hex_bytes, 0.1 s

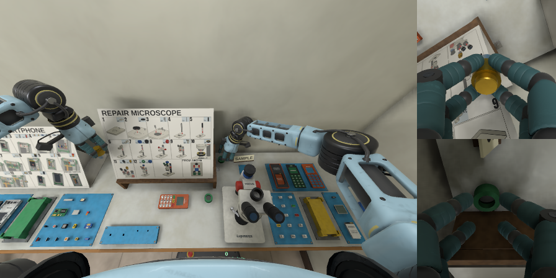R 79 608 399, -27 96 0, 0 0 -100, 26, tips 19 -21 131, 19 21 131, -19 21 131, -19 -21 131. L -400 411 290, 0 100 0, -87 0 50, 3, tips 19 9 130, 19 -10 130, -19 -12 130, -19 11 131. Base. Head 0 50. Camera 1460, 0 77 64, 100 0 0

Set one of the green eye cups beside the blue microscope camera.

806801849800800800B3E800800800800800800800800800800800800800800800800800800FFF800800800800800800800800800800800800800800800800800
